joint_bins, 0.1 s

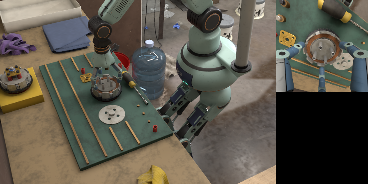R joints -1 22 104 0 44 -87, 462 12 95, 0 0 -100, 3 100 0, 103, tips 0 -60 147, 51 29 147, -52 29 147. Torso joints 228. Base. Camera 785 989 940, -33 -67 -67, -90 44 0

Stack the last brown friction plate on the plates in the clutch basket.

123 127 124 127 133 132 193 128 128 128 128 128 128 128 128 128 128 128 128 128
